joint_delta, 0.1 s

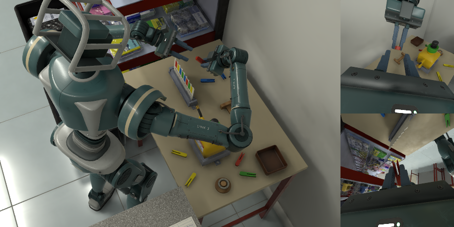R joints 60 65 -52 105 -70 73 106, 458 -214 316, 11 65 -75, -93 -19 -30, 15. L joints 53 16 -59 112 -130 51 -10, 432 -143 349, 31 -87 -38, -93 -20 -31, 36. Torso joints 457. Base. Camera -467 -661 1596, 43 29 -86, 57 -82 1

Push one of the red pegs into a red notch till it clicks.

R500500500499500500498485 L498487496485493492498491 B500500500
